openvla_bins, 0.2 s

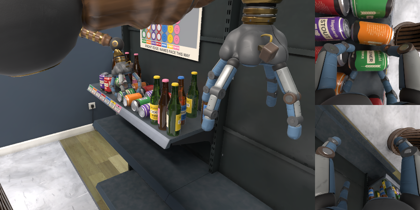R 189 11 510, -1 92 38, -57 -32 76, 195, tips 0 -110 179, 109 0 179, 0 109 179, -109 0 179. L -177 -73 1369, 20 97 11, -13 14 -98, 107, tips 0 63 179, 64 0 179, 0 -63 179, -63 0 179. Base. Camera 502, 1 -92 -38

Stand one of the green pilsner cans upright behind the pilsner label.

128 128 128 128 128 128 255 128 128 128 128 128 128 128 128 128 128 128 128 127 130 130 128 128 128 140 128 128 128 128 128 128 128 128 128 128 128 128 128 128 128
